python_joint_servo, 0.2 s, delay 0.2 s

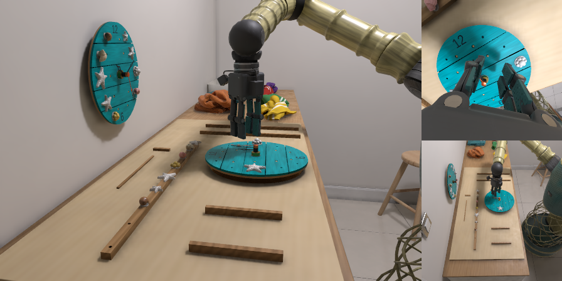R joints 127 42 58 118 -67 -74 -57, 630 -141 98, -1 0 -100, -85 -53 1, 39. Torso joints 472. Base. Camera 775 708 317, -6 -96 -28, -100 6 -1
arm.servo_j([2.223, 0.735, 1.008, 2.060, -1.177, -1.288, -0.993])
arm.gripper.move(0.039)
torso.move(0.472)
base.move(0.000, 0.000, 0.000)

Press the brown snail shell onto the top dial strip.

arm.servo_j([2.154, 0.545, 1.046, 1.868, -1.133, -1.265, -0.869])
